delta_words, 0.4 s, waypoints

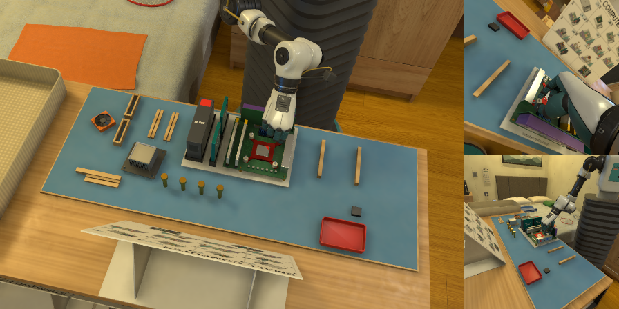R 182 1048 762, 0 100 4, -20 3 -98, 2, tips 15 34 124, 16 59 125, 6 44 71, -10 41 63, -21 39 57. Base. Camera 1113, 4 83 55, 100 -5 0

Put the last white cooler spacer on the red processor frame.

R down 10 near 1 tipaway 5 tipright 1 close 2t500503499i500497500m500500500r500500500l500500500 B500500500
